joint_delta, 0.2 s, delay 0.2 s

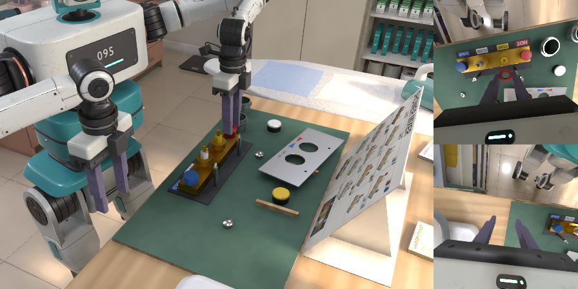R joints 101 52 -84 120 -76 100 -123, 374 -204 173, 0 0 -100, -21 98 0, 56. L joints 111 54 -103 124 102 -87 78, 369 208 133, 1 0 -100, -18 98 0, 35. Torso joints 390. Base. Camera 944 -594 762, -50 65 -57, 79 62 0

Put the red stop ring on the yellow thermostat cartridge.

R500500500501500500501500 L522513491569515507568465 B500500500
